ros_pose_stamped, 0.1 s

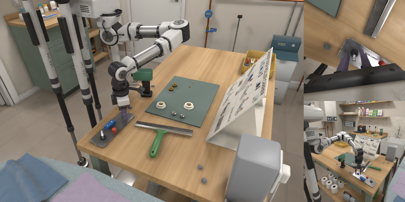R 481 -281 23, 0 0 -100, 69 -72 0, 32. Base. Camera 964 -861 628, -41 70 -58, 88 48 -3
pose: {position: {x: 0.4814, y: -0.2805, z: 0.0226}, orientation: {x: 0.928, y: 0.373, z: 0.000, w: 0.000}}
gripper: {position: 0.0318}
base: {forward: 0.0000, left: 0.0000, turn_left: 0.000}

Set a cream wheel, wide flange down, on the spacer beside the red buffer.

pose: {position: {x: 0.4816, y: -0.2801, z: 0.0376}, orientation: {x: 0.928, y: 0.373, z: 0.000, w: 0.000}}
base: {forward: 0.0001, left: -0.0001, turn_left: 0.000}
